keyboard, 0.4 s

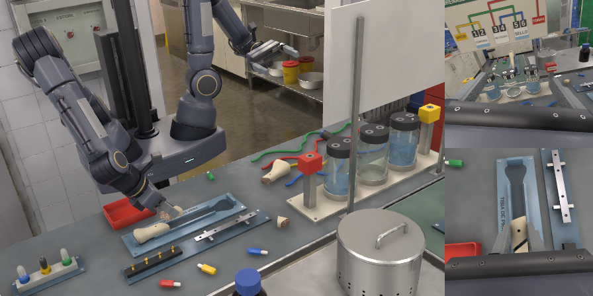R -200 676 951, 50 81 29, 51 0 -86, 27. L 148 434 1370, 48 8 -88, -86 28 -44, 110. Base. Camera 741, -4 47 88, 100 9 0

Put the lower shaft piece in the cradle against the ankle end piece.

R> a1 f9 s1 x27
